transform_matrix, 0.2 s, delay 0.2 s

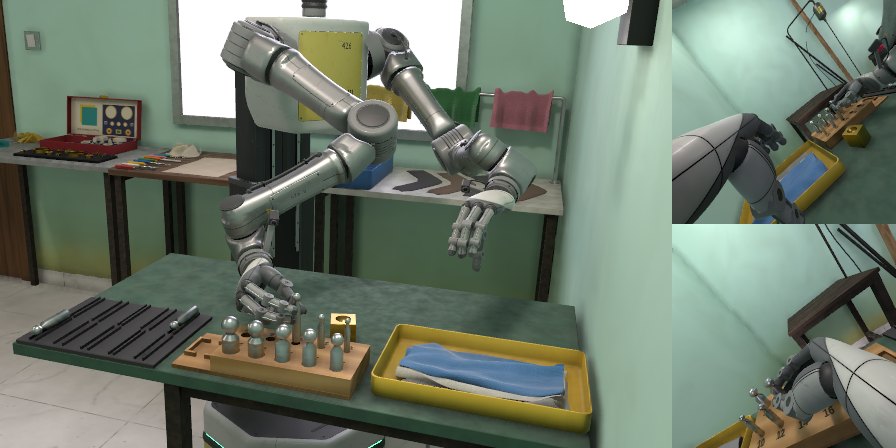R 602 -520 871, 95 17 -27, 17 -98 0, 7, tips 17 41 134, 26 64 136, 7 64 135, -11 46 60. L 716 -213 928, 13 -48 -87, -24 84 -49, 93, tips 10 4 133, 25 -106 136, 6 -106 136, -11 -107 132. Base. Camera 1356 -1152 1303, -69 66 -28, 69 73 2
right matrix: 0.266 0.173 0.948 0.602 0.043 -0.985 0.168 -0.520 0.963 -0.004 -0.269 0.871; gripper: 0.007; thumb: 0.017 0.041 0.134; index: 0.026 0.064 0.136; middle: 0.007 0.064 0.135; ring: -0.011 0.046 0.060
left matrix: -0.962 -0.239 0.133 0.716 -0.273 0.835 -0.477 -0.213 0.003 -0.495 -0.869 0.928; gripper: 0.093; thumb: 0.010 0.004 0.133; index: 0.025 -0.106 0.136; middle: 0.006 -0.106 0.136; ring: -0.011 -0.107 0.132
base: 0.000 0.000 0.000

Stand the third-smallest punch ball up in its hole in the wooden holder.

right matrix: 0.266 0.173 0.948 0.602 0.043 -0.985 0.167 -0.520 0.963 -0.004 -0.270 0.861; gripper: 0.000; thumb: 0.017 0.070 0.121; index: 0.023 0.048 0.130; middle: 0.006 0.052 0.129
left gripper: 0.094
